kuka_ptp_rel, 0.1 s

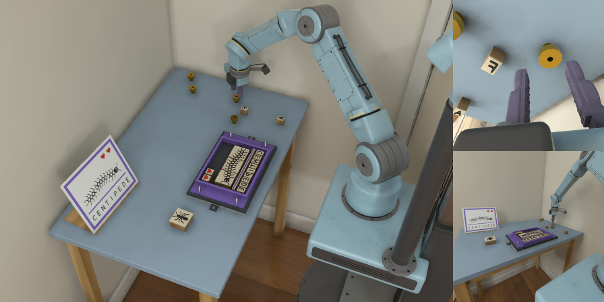R joints 39 50 20 86 -35 55 -78, 581 -270 58, 0 0 -100, 77 -63 0, 35. Torso joints 461. Base. Camera 34 1140 1331, 27 -64 -72, -92 -39 0

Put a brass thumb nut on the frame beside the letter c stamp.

PTP_REL {A1 -0.08, A2 0.17, A3 -0.05, A4 -0.28, A5 -0.03, A6 0.29, A7 -0.20}
